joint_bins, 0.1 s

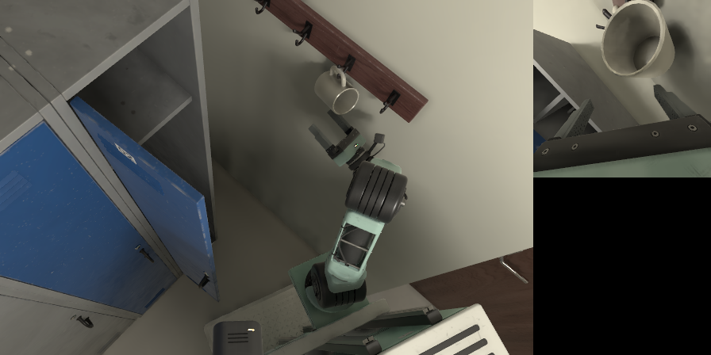R joints 13 16 -37 145 116 100 -129, 618 -255 1517, 92 34 18, 38 -81 -44, 101. Torso joints 993. Camera 217 197 2594, 27 -21 -94, -41 -91 8

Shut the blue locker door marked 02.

119 123 132 127 126 110 133 235 128
